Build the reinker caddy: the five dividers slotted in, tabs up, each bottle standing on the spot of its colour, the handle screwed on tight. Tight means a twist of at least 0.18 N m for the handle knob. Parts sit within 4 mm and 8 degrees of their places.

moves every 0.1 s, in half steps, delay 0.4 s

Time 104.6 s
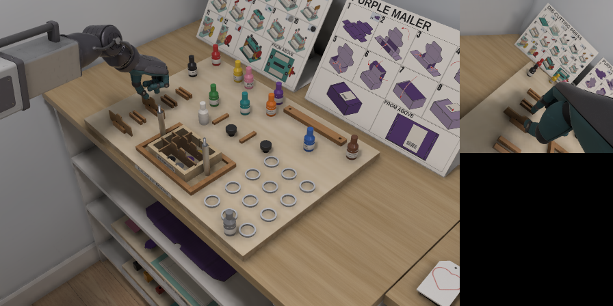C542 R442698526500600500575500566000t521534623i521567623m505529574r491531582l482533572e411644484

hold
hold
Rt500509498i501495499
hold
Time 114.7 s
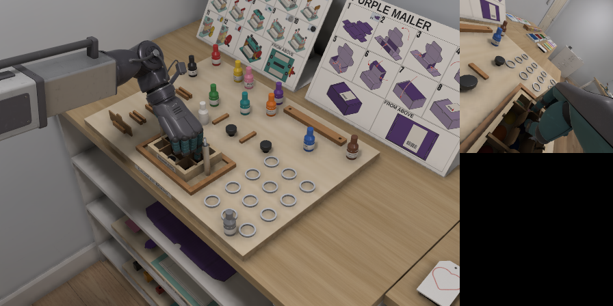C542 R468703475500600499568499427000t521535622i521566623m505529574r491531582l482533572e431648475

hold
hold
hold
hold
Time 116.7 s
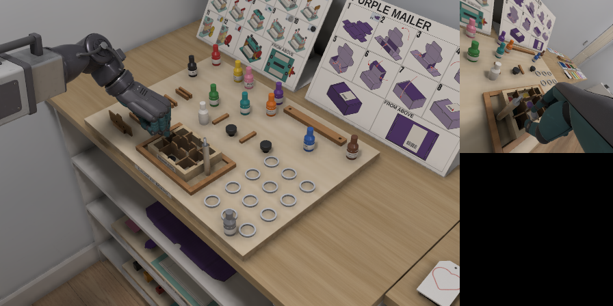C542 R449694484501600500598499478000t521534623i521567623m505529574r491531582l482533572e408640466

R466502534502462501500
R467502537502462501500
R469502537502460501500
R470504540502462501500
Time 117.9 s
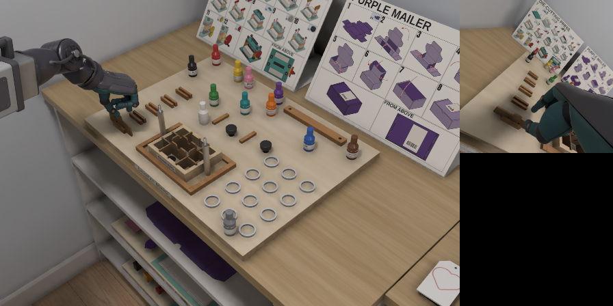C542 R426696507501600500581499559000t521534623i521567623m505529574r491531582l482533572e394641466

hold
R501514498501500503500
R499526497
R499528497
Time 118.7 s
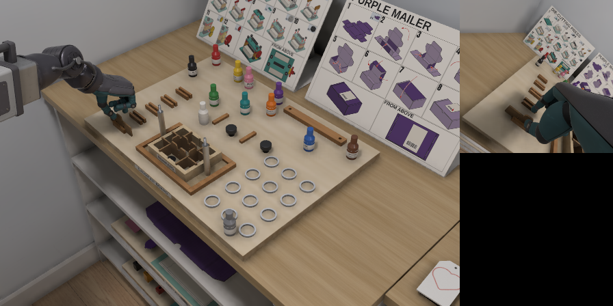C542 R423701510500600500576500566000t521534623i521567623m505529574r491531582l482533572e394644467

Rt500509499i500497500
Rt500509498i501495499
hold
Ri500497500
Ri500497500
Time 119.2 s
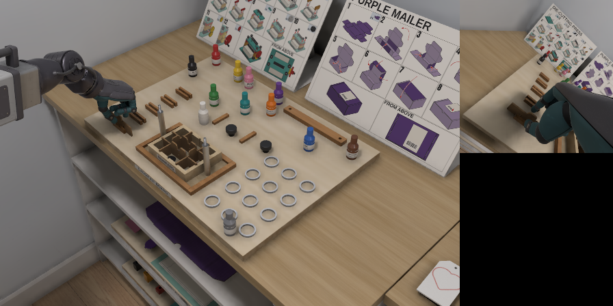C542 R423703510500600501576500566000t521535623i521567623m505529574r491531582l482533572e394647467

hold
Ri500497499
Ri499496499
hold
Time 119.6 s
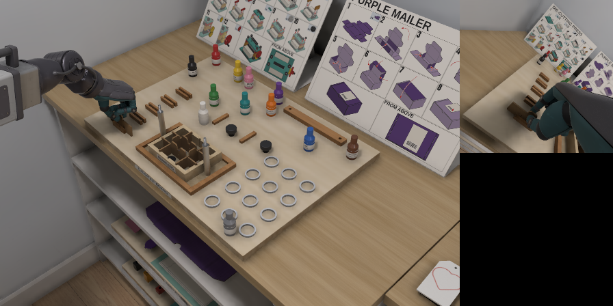C542 R423703510500600501576500565000t521543621i522562623m505529574r491531582l482533572e394647467

hold
R503486499i500497499
R503474499t501501500
R503472499t501502500
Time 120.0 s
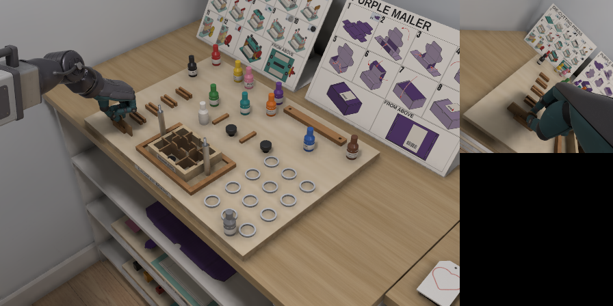C542 R423703510500600501576500565000t521543621i521559622m505529574r491531582l482533572e394647467

R501478498t501503500i501497500
R503486499
hold
hold
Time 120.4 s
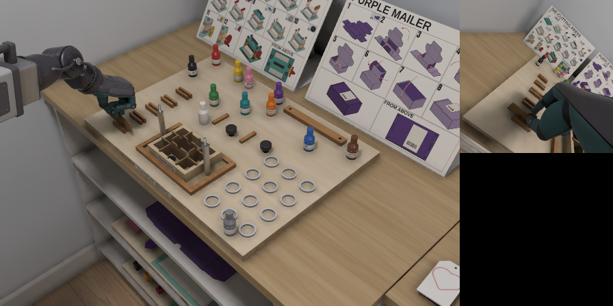C542 R423700510500600501576500566000t521542621i521558622m505529574r491531582l482533572e394645467

hold
hold
R503476499500514500500
R503450499499528502500
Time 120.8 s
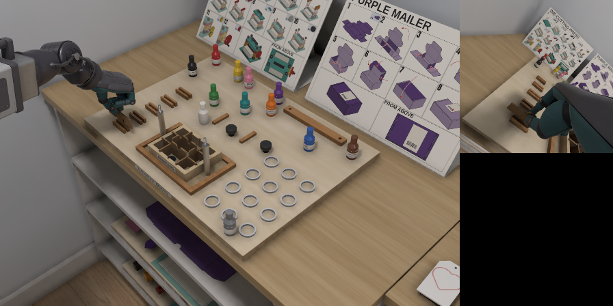C542 R423697510500600501576500565000t521543622i522558622m505529574r491531582l482533572e394642466

R503436499497536501500
R505436498497538501500
R511438493500538500500
R518440487500538500500
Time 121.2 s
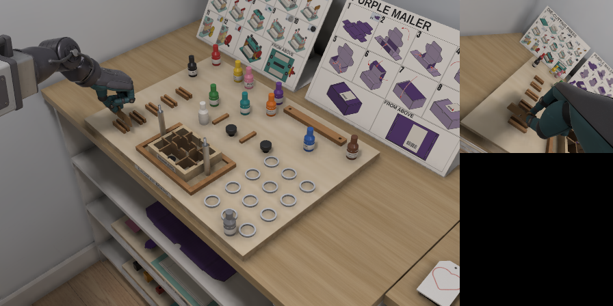C542 R423694510500600500580500560000t521542622i522558622m505529574r491531582l482533572e393641467

R529446481497538501500
R538454474497538501500
R546468468499538502500
R552480464499538502500
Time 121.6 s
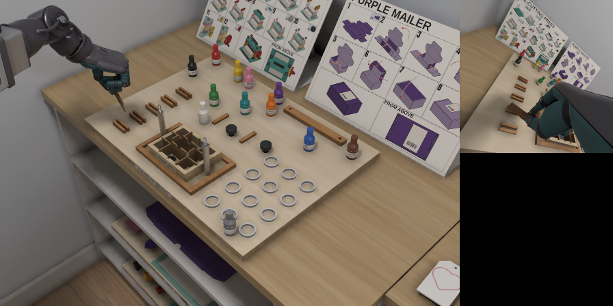C542 R424681509499600500593501537000t522542622i522558622m505529574r491531582l482533572e391630471

R555490461499538502500
R554496460497538501500
R556498459498538499500
R555500461500538500500
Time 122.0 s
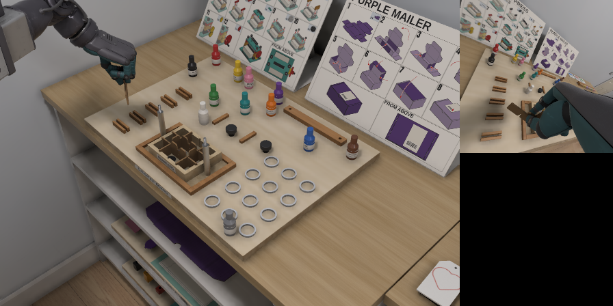C542 R432672503498600500600502509000t522542622i522558622m505529574r491531582l482533572e394622474

R556502459499540502500
R554504459499538502500
R554510460499538502500
R553518462499538502500
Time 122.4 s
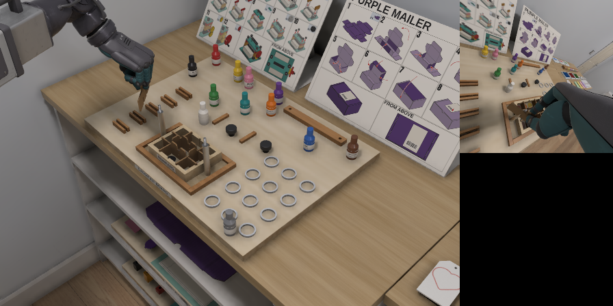C542 R443671495497600501598503482000t522542622i522558622m505529574r491531582l482533572e403620474

R547530466500538500500
R541542471500538500500
R527552478499538502500
R521558484499538502500
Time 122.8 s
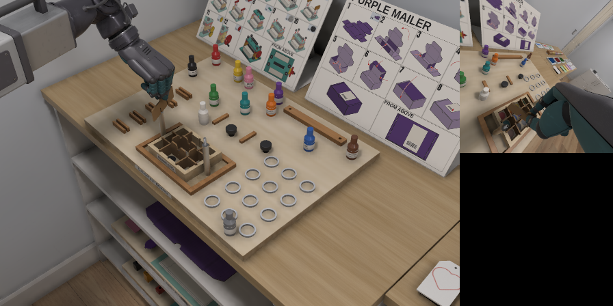C542 R454673487496600502589505455000t522542622i522558622m505529574r491531582l482533572e415621474

R512554492500530500500
R507544494500522500500
R503526497500512500500
hold
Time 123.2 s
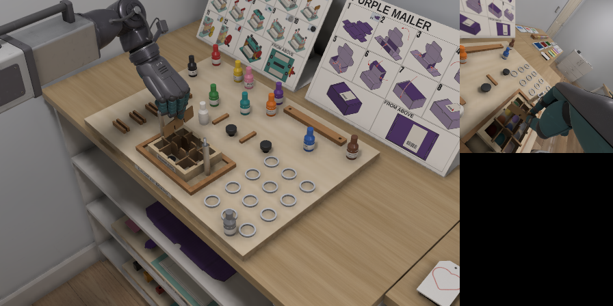C542 R461682482495600503573506432000t522542622i522558622m505529574r491531582l482533572e425628475

hold
hold
R503504499499500502500
R503510499499502502500
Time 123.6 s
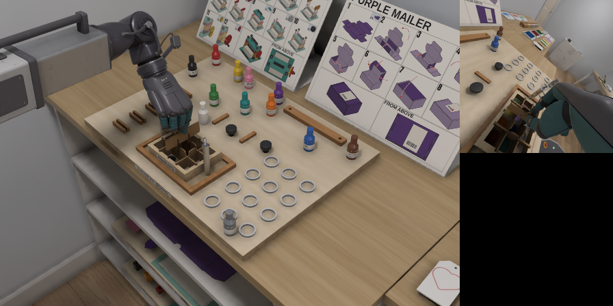C542 R463690481496600504563505422000t522542622i522558622m505529574r491531582l482533572e429635478

R503518499
R503524499
R503528499
R503526499
R501516498
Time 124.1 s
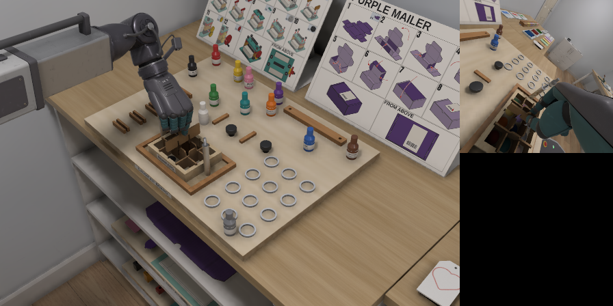C542 R463691481496600504562506422000t522542622i522558622m505529574r491531582l482533572e430636478

hold
hold
hold
R503508499
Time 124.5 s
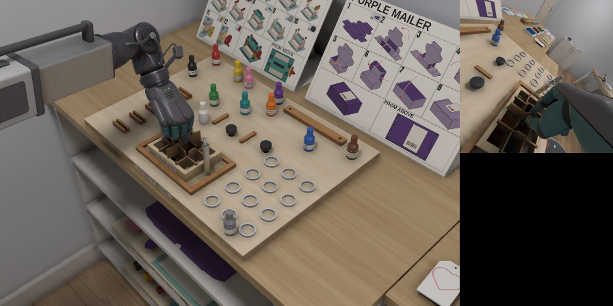C542 R463697481496600504562506422000t522542622i522558622m505529574r491531582l482533572e430641479

R503518499
R502522501
R500520500
R501514498
hold
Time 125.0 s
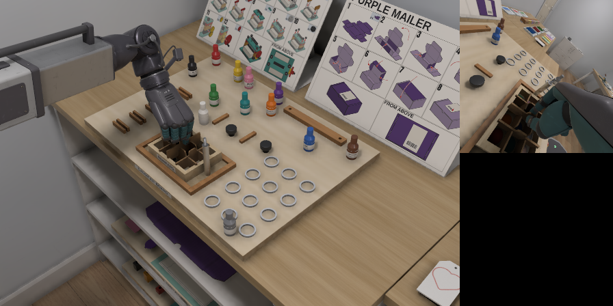C542 R463698481496600504562506422000t522542622i522558622m505529574r491531582l482533572e430642479

hold
hold
Rt502495500i500503501
Rt503493500i499503501
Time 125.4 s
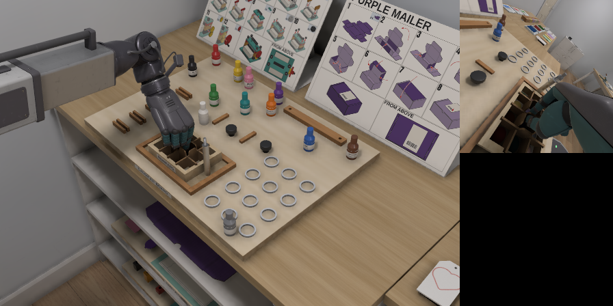C542 R463702481496600504562506422000t522543622i522558622m505529574r491531582l482533572e430645479

Rt504493500
Rt500498500i499503500
Rt497500501
Ri500503501
Rt497501500i500503500
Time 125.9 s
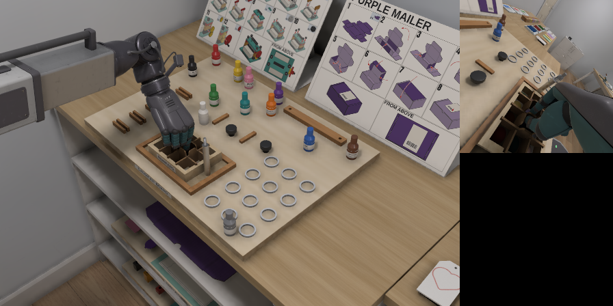C542 R463702481496600504562506422000t523539622i522560622m505529574r491531582l482533572e430646479

hold
Rt499500500i500503501
Ri500503500
hold
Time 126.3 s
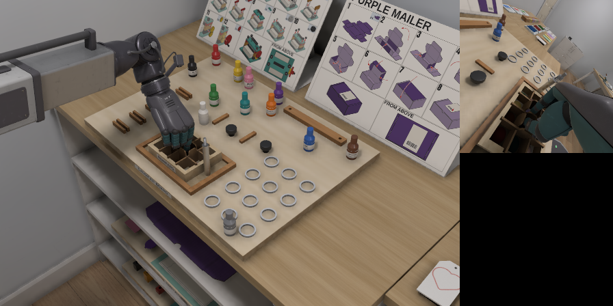C542 R463702481496600504562506422000t522536623i521563623m505529574r491531582l482533572e430646479

hold
R502474507500494500500
R504452519500486500500
R504456544500476500500
R506478569498466499500
R505490583499462497500
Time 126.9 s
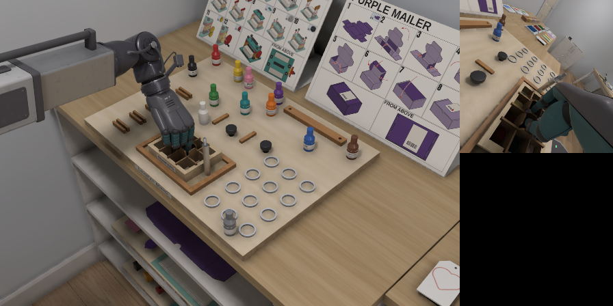C542 R463702481496600504562506422000t521537623i521567623m505529574r491531582l482533572e430645479

R506492586501460498500
R506492586501460498500
R507492584501460498500
R506490586503460499500
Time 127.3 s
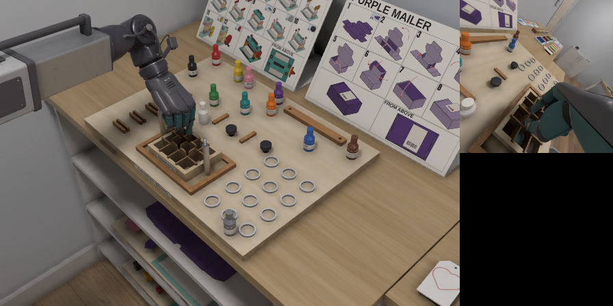C542 R463694490495600502574505433000t521537623i521567623m505529574r491531582l482533572e428639484

R507490584503460499500
R507492584501460498500
R506492586501458498500
R507492584503460499500
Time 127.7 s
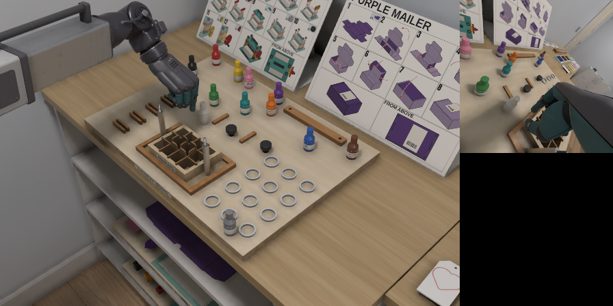C542 R464692508496600500590503457000t521537623i521567623m505529574r491531582l482533572e426638495

R507492584503460499500
R507492584503460499500
R506490586503460499500
R506490586503460499500
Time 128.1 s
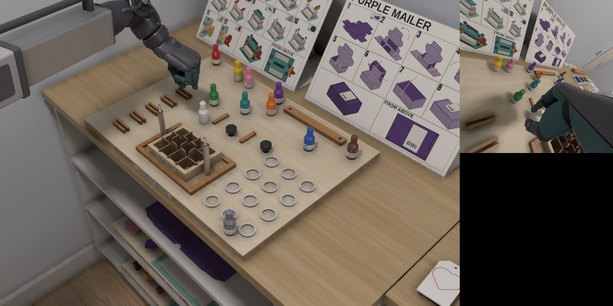C542 R465690526497600499599502485000t521537623i521567623m505529574r491531582l482533572e426637505

R507490584503460499500
R507492582503460499500
R506496579503460499500
R504508562503468499500
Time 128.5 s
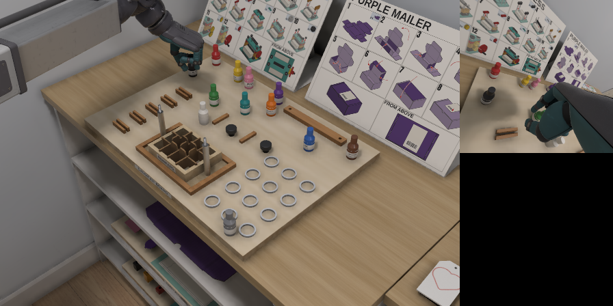C542 R466688544498600498599502514000t521537623i521567623m505529574r491531582l482533572e428636515

R503520537504478501500
R503518516504488501500
R503508503
hold
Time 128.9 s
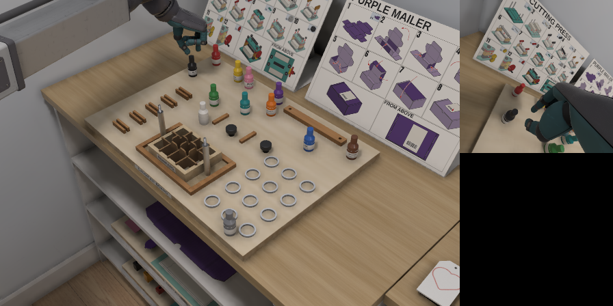C542 R467687562500600498591501542000t521537623i521567623m505529574r491531582l482533572e432635525

R503500497500500500500
hold
Rt500494500
R501498498
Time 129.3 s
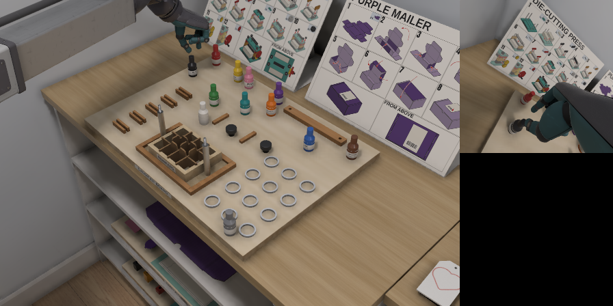C542 R467690568500600500586500552000t521537623i521567623m505529574r491531582l482533572e434638528

Rt500494500
hold
hold
hold
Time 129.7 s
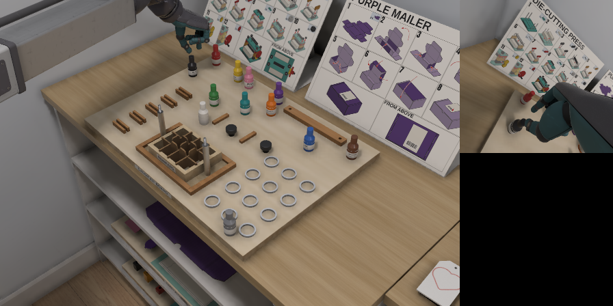C542 R467690567500600500586500552000t520535623i521567623m505529574r491531582l482533572e434638528

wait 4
R498510499500490500500
R496518500500482500500
R496514499500486500500
hold
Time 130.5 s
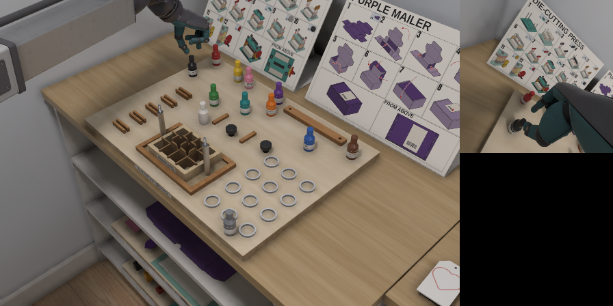C542 R467690567500600500586500552003t520530623i521567623m505529574r491531582l482533572e434638528

hold
hold
R501516498
R499530497
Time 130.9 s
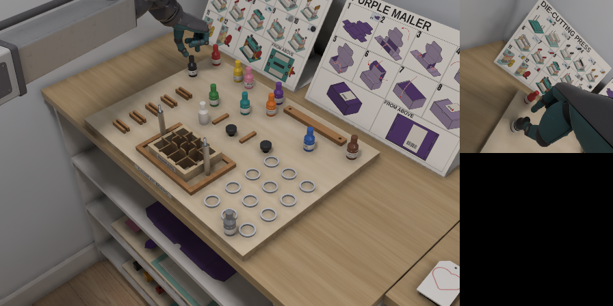C542 R466692568500600500581500559003t520530623i521567623m505529574r491531582l482533572e434640526

R498524499
hold
R501500498
hold
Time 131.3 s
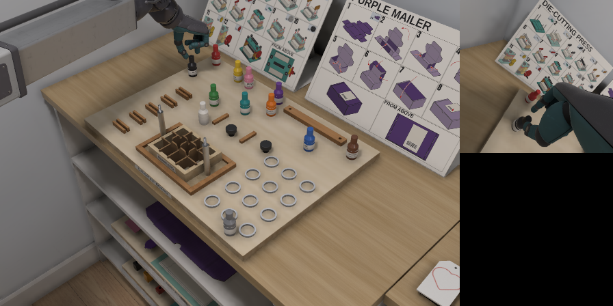C542 R466695567500600500581500559003t520530623i521567623m505529574r491531582l482533572e434641526

Rt500506500i500497500
Ri500494499
Ri500494499
Ri500495499
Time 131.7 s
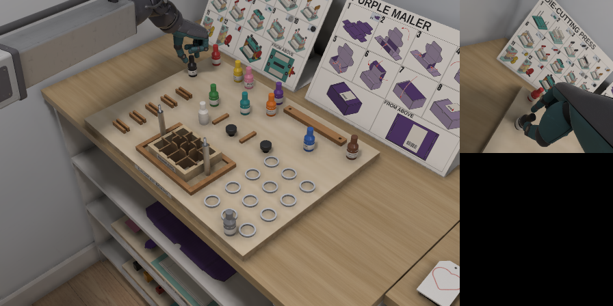C542 R465697567500600500581500559003t520530623i521567623m505529574r491531582l482533572e434644526

Ri500496499
Rt500503499
Rt500503498i500496499
hold
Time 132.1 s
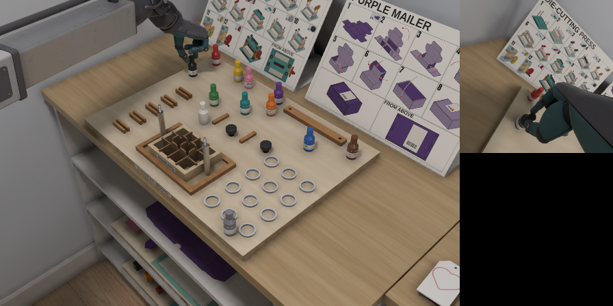C542 R466697567500600500581500559000t520534623i521562623m505529574r491531582l482533572e434644526

Rt501503498
Rt502504498
hold
hold
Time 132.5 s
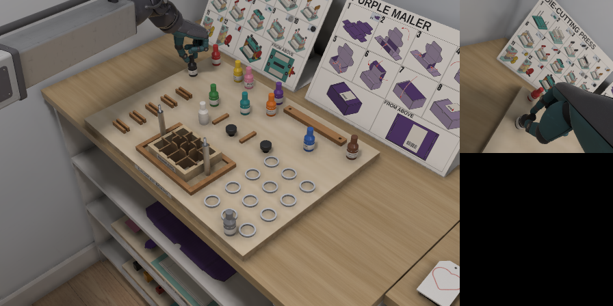C542 R466697567500600500581500559000t520534623i521561622m505529574r491531582l482533572e434644526

R503472486502504501500
R503450465500510500500
R503452430500514500500
R505472401500516500500
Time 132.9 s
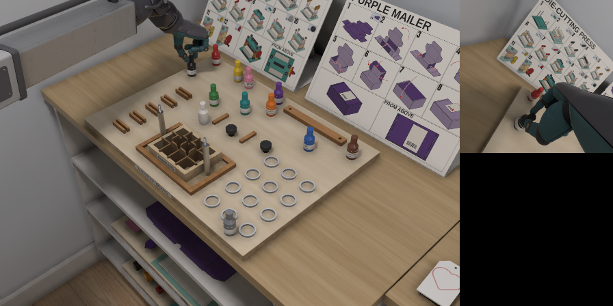C542 R466697567500600500581500559000t522534622i521561622m505529574r491531582l482533572e434644526

R507482387500518500500
R504486382498518499500
R501488385498518499500
R498490386498518499500
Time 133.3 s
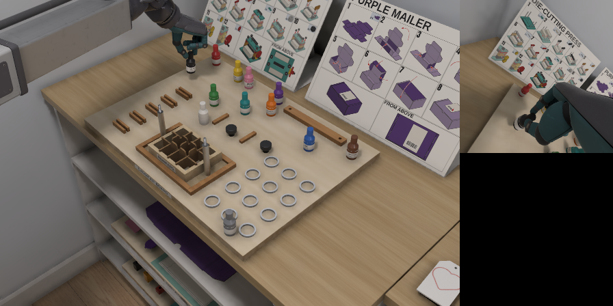C542 R466689558500600500585500553000t522534622i521561622m505529574r491531582l482533572e432638520

R495490385498518499500
R488490386497518501500
R483488387497518501500
R479488387500518500500
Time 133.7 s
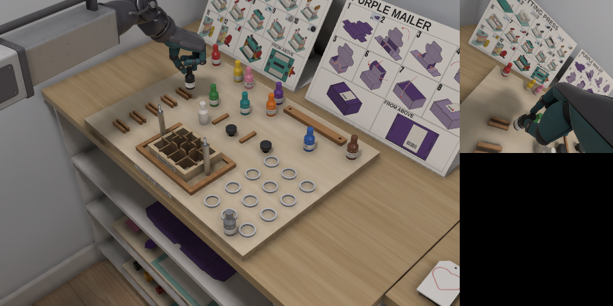C542 R466686533501600500591499541000t522534622i521561622m505529574r491531582l482533572e429635500

R474490389500518500500
R470490388497518501500
R470490388497518501500
R473492398498518499500
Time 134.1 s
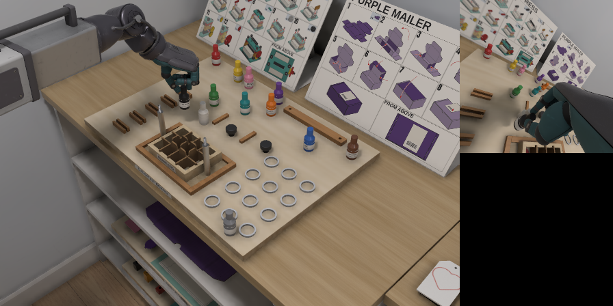C542 R463684509501600500596499529000t522534622i521561622m505529574r491531582l482533572e424632480

R479508426498514499500
R488522457497508501500
R496520481497504501500
hold
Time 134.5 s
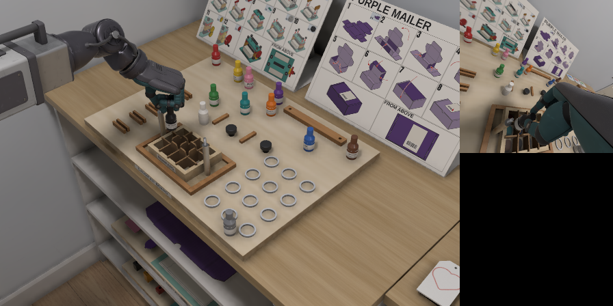C542 R457682486501600500599499516000t522534622i521561622m505529574r491531582l482533572e415630461

hold
hold
R509500499498500499500
R513504499
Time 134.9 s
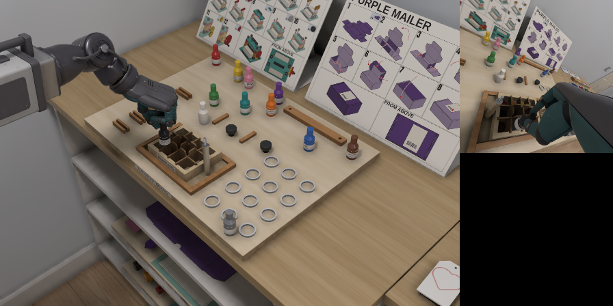C542 R455685478501600499599499511000t522534622i521561622m505529574r491531582l482533572e411632452

R509516499499500497500
R504530500
R503538499
R503540499
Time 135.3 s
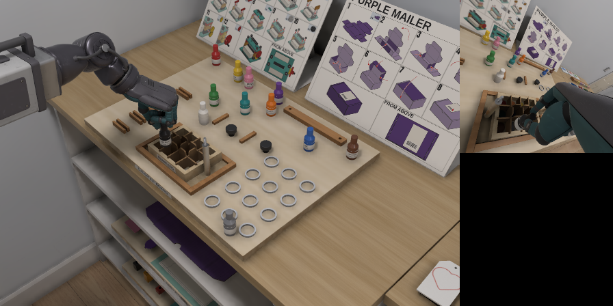C542 R455685478502600498599498511000t522534622i521561622m505529574r491531582l482533572e411632453

R501534498
R501530498
R503518499
hold
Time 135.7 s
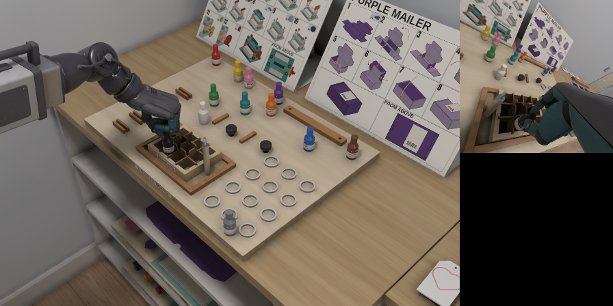C542 R456691478503600497599497511000t522534622i521561622m505529574r491531582l482533572e412637453

hold
Rt501495500i500504500
Rt502492500
Rt502489500
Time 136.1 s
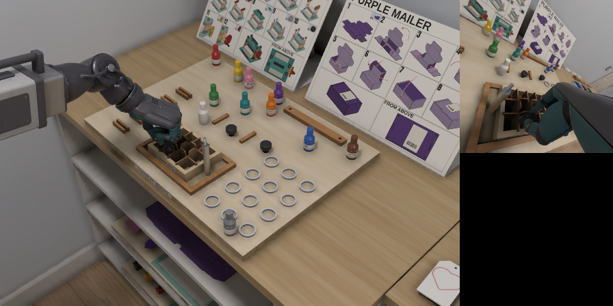C542 R456696478503600497599497511000t522535622i521561622m505529574r491531582l482533572e412642454

Rt500496501i500503501
Rt498501500i499500500
Rt498504500
Rt498503500i500499500
Ri500499500
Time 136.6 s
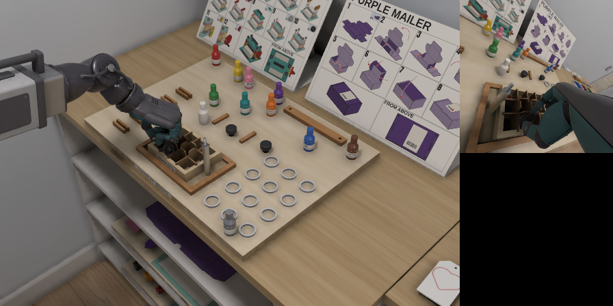C542 R456696478503600497599497511004t524527622i521565622m505529574r491531582l482533572e412642453

hold
Ri500501500
Ri500501500
Ri500500501
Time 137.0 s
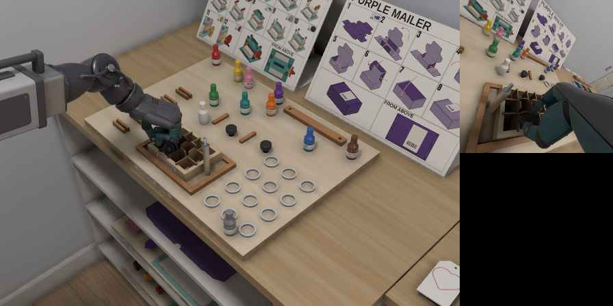C542 R456696478503600497599497511003t521529622i521565623m505529574r491531582l482533572e412642453

R502496501i500499500
R507474505i501500500
R516456515i500501500
R536464539501498503500i500501500
R557486564501496503500
R568500579502496501500
R567504583502496501500
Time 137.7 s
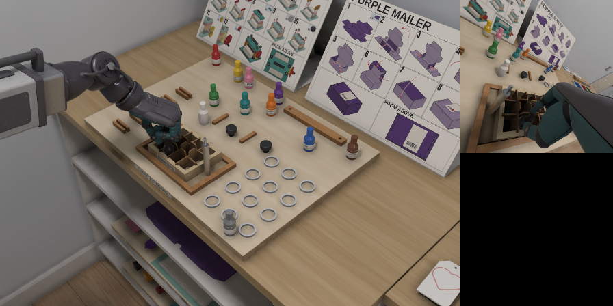C542 R456694478503600497599497511003t521529622i521564623m505529574r491531582l482533572e412640454

R557506586502496501500
R551506592502496501500
R541504595502496501500
R534504596504494501500
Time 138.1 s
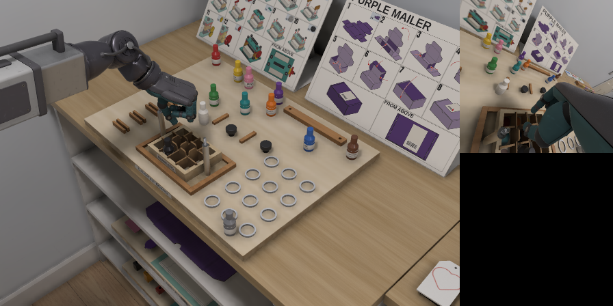C542 R466690490502600498599499513003t521529622i521565623m505529574r491531582l482533572e423637465

R528506596
R523506592502496501500
R515506572
R510506547503498499500
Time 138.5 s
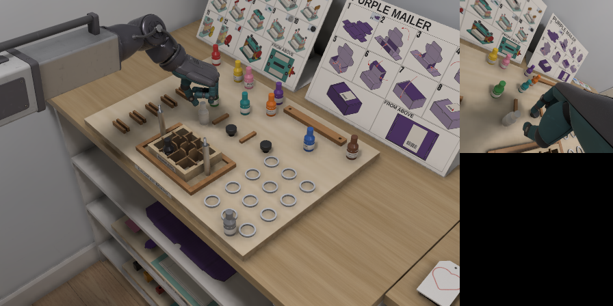C542 R477691510501600498599500515003t521529622i521565623m505529574r491531582l482533572e434638483

R507504522
hold
hold
hold
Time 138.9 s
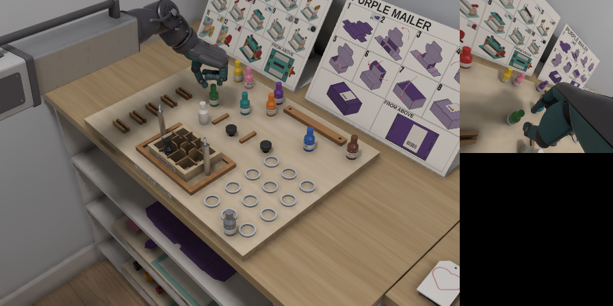C542 R481692529500600499598500518003t521529622i521565623m505529574r491531582l482533572e440639500

R498510499
R495520502
R497522501
R500516500
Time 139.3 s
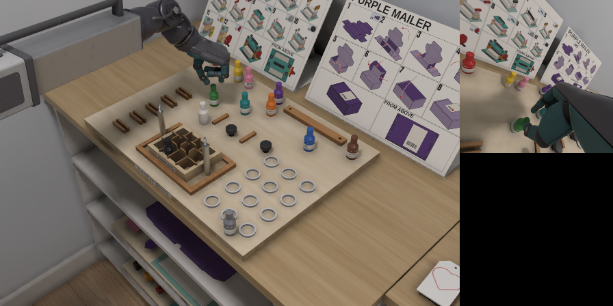C542 R482693532500600500598500519003t521529622i521565623m505529574r491531582l482533572e441640502

R503508499
hold
hold
R501500498
